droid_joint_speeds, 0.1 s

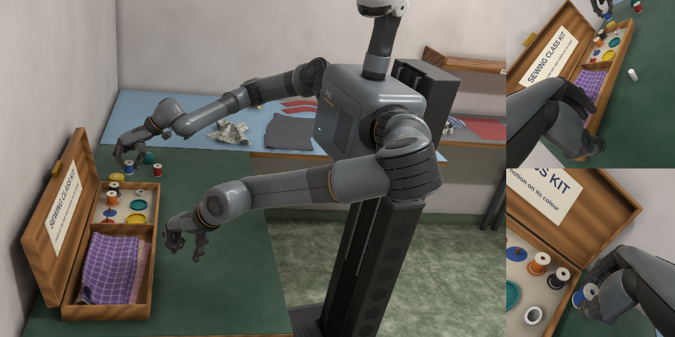R joints 30 57 -42 99 26 -58 58, 657 -294 908, 11 -2 -99, 98 -14 11, 21, tips 17 27 124, 25 64 125, 6 64 124, -14 42 56. L joints 86 80 -107 119 82 -22 9, 553 184 937, 1 1 -100, -65 76 0, 40, tips 17 -19 124, 26 -75 125, 6 -75 125, -13 -40 67. Torso joints 685. Camera 715 984 1625, -31 -82 -48, -95 29 12

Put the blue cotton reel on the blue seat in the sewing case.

[0.20, -0.35, -0.14, -0.10, -0.22, -0.26, 0.15, 0.94, 0.000, 0.000, 0.000, 0.000, 0.000, 0.000, 0.000, 0.000, 0.000, 0.000, 0.000, 0.000, 0.00, 0.00, 0.00, 0.00, 0.00, 0.00, 0.00, 0.58, 0.000, 0.000, 0.000, 0.000, 0.000, 0.000, 0.000, 0.000, 0.000, 0.000, 0.000, 0.000, 0.000]
